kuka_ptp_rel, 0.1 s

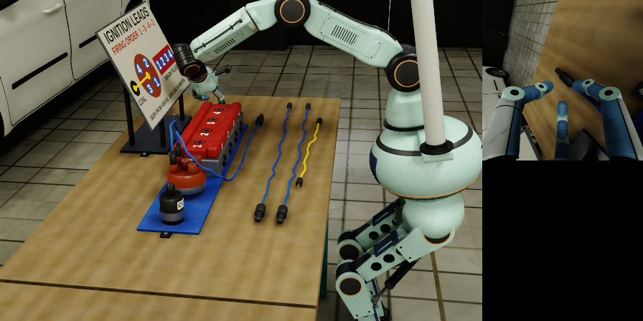R joints -5 45 67 -48 79 -56, 570 -132 74, -14 -73 -67, 13 66 -74, 36, tips 0 -26 146, 23 13 146, -23 12 147. Torso joints 211. Base. Camera 130 1872 770, 16 -89 -42, -99 -16 -3

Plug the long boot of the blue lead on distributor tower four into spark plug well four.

PTP_REL {A1 0.71, A2 0.06, A3 1.12, A4 -0.63, A5 -1.58, A6 0.18}
GRIP(35.9)
